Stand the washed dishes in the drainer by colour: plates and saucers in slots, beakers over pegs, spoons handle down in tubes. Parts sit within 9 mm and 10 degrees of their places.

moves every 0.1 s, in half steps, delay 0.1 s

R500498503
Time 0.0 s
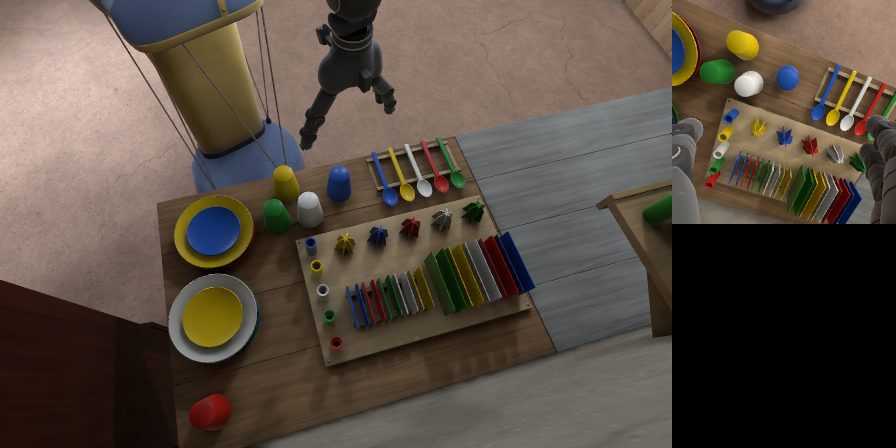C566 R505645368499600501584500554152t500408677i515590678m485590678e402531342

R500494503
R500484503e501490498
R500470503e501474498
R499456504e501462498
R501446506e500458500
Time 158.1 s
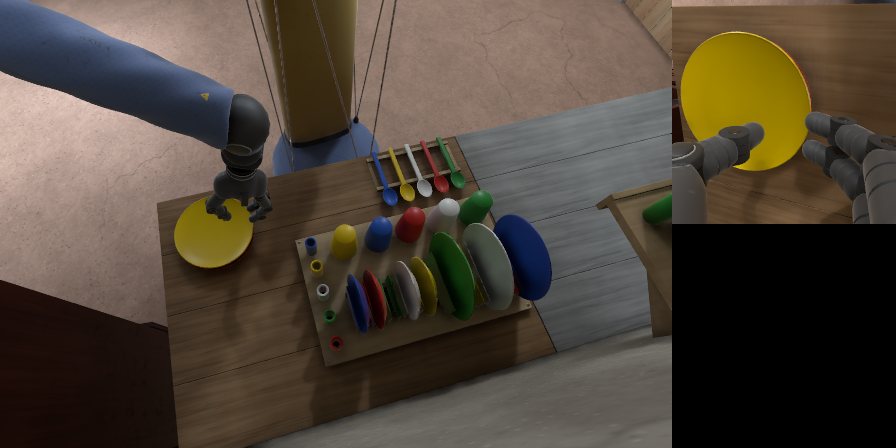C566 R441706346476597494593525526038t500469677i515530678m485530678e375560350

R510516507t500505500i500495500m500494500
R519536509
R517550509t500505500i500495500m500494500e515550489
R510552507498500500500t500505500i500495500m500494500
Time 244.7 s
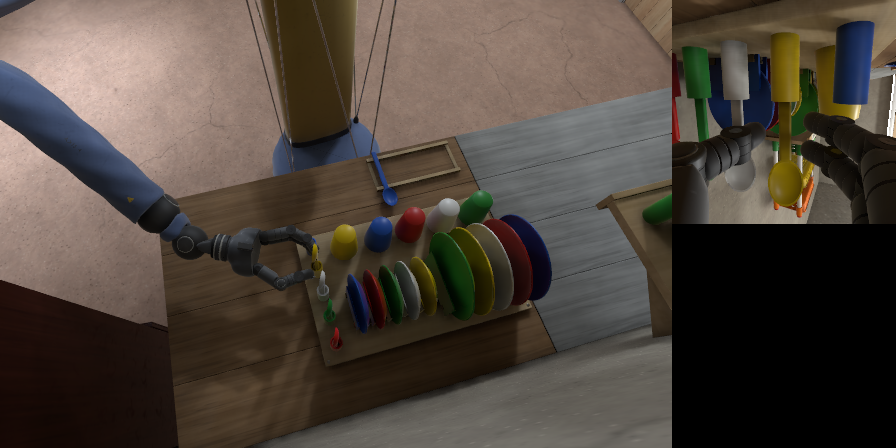C566 R482703317599512489511494599035t500470677i515528679m485528678e341603383

R520448565513514519500
R551464576522522532500
R563476574526524538500e481456509
R558482568528524538500e494464496
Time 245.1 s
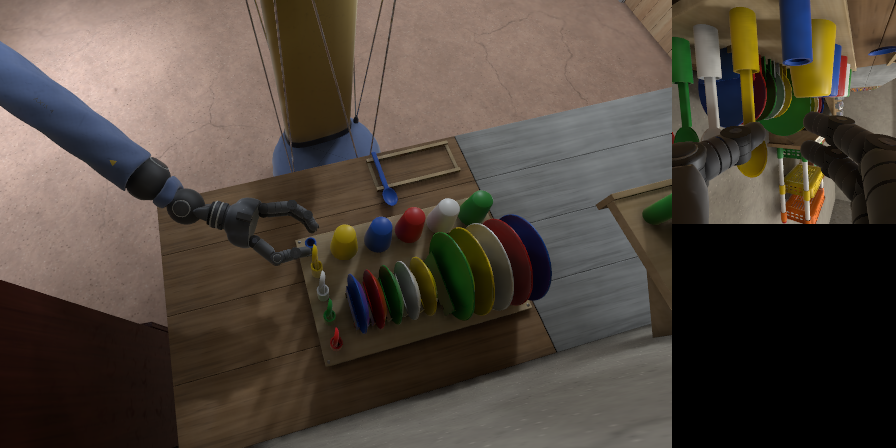C566 R487694330593530480525485596035t500470677i515528679m485528678e333593388

R552488562528526538500e509476483
R550490558526526538500e522482467
R548490555526524538500
R549492551526524536500
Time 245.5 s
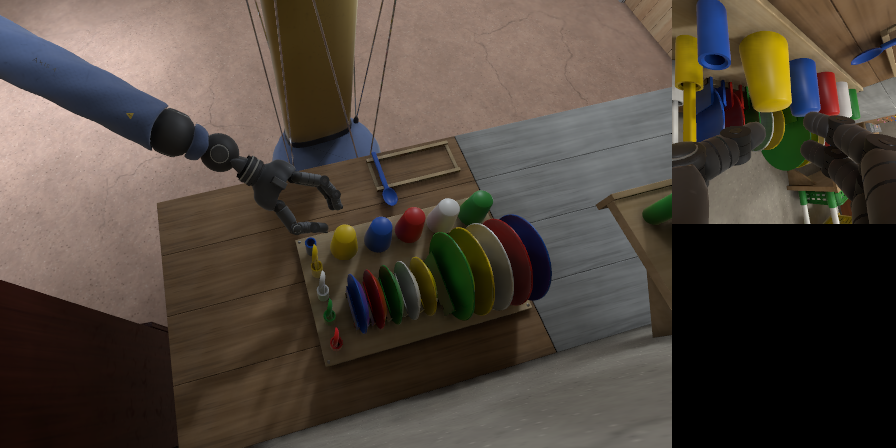C566 R498693343577557472548478585035t500470677i515528679m485528678e338589381

R549494549526526536500
R547496547526524536500
R543498541524522534500
R540498535520520529500e625484406
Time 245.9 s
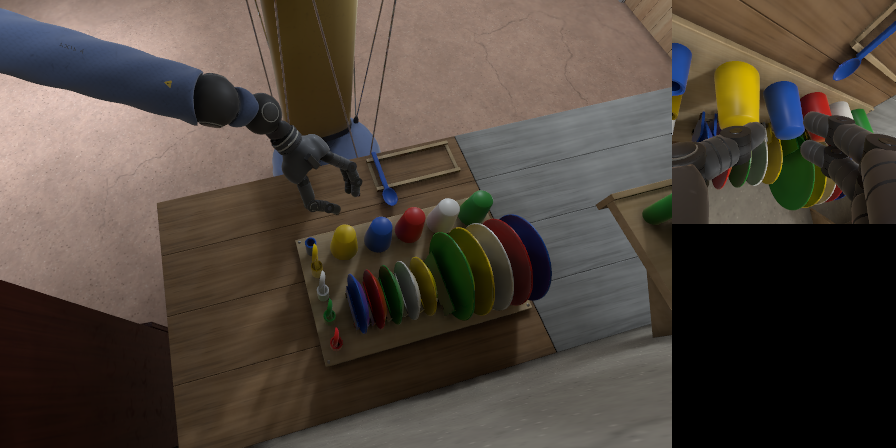C566 R506693353555579473567477570035t500470677i515528679m485528678e357587363

R538500535520520527500
R538502535520520527500
R540504535520518529500
R542504537520518529500
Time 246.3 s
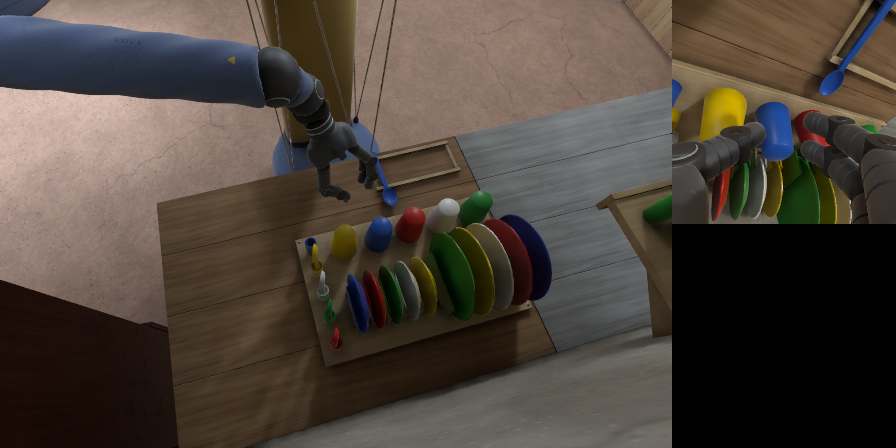C566 R513694360536591478580483557035t500470677i515528679m485528678e386583345

R543508541522520532500
R543510543522522532500e667476453
R547514547522522532500e665482465
R551518551524522534500
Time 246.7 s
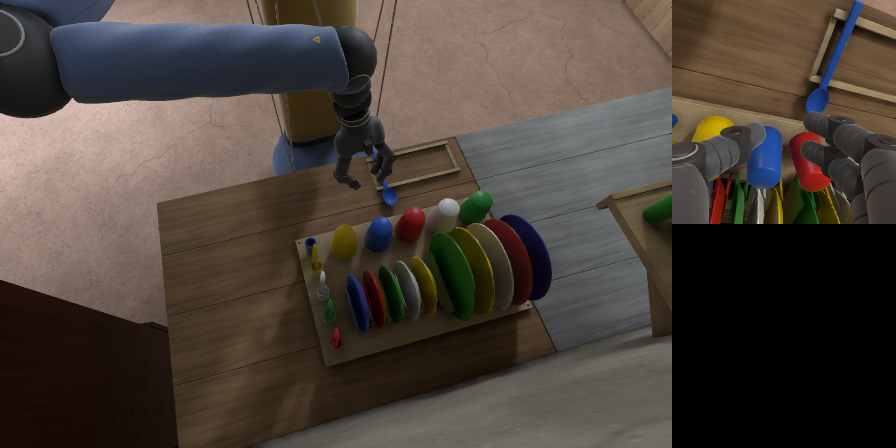C566 R521696368513598488590493543035t500470677i515528679m485528678e420578335

R554526556524522532500
R558540564520520527500
R554554568517516523500e632524505
R537554551e600504507
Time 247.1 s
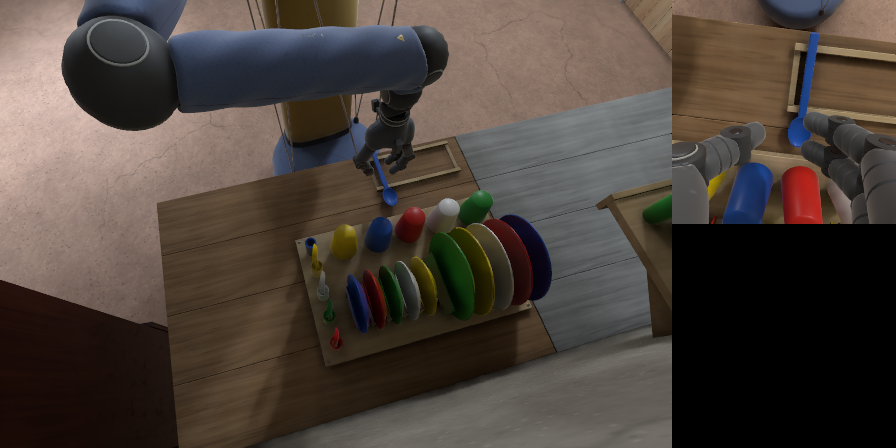C566 R531703380492600502595507529035t500470677i515528679m485528678e451582334

R518544527504504504500e554488504
R503524512e516492501
R500506504
hold
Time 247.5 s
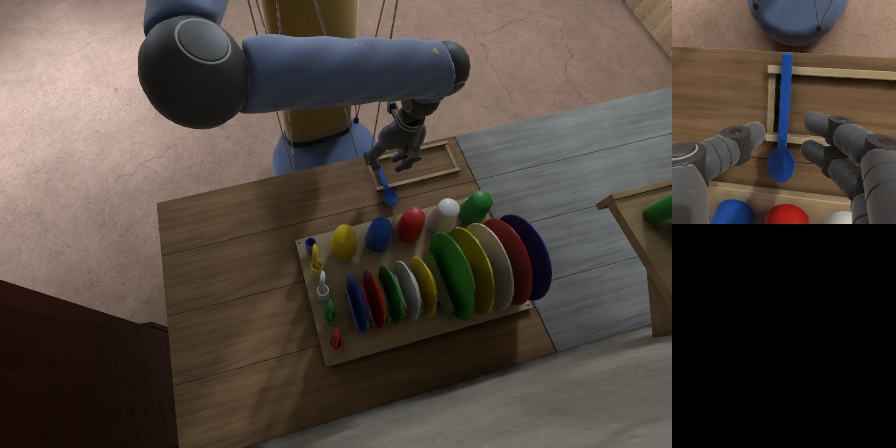C566 R534711385488599505596510527035t500470677i515528679m485528678e458580334

R502498502
hold
hold
hold
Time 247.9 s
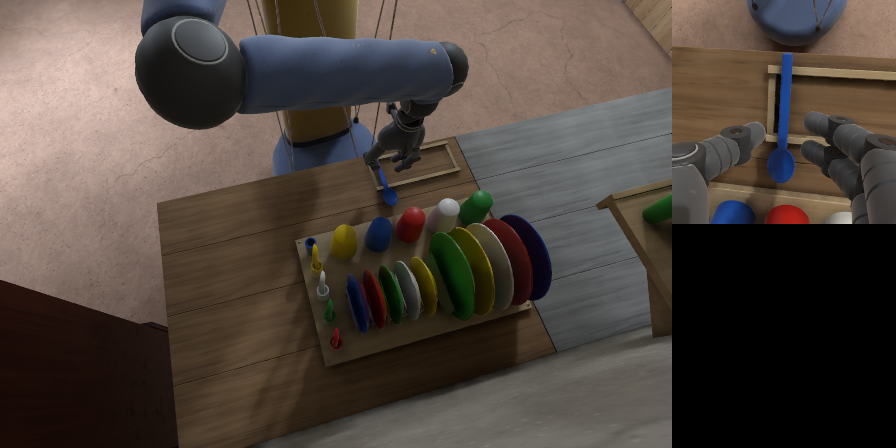C566 R534711385488599505596510527035t500470677i515528679m485528678e458581334

R502498504
hold
hold
R502502502t500501499i500498499
R498518504t500506499i500494499m500495500
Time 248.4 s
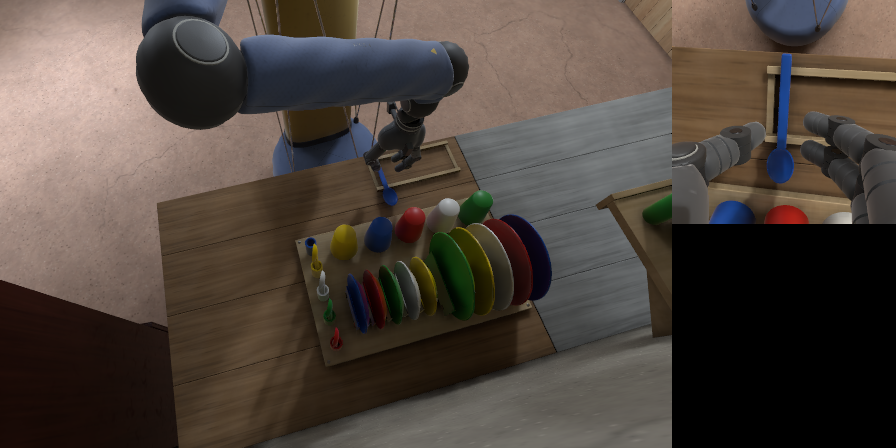C566 R534711385488599505596510527034t500471677i515528678m485528678e458581334

R496536506t500505500i500494500
R494548506
R494550506t500504500i500496500m500495500
R494544506t500505500i500495500m500495500e500526504
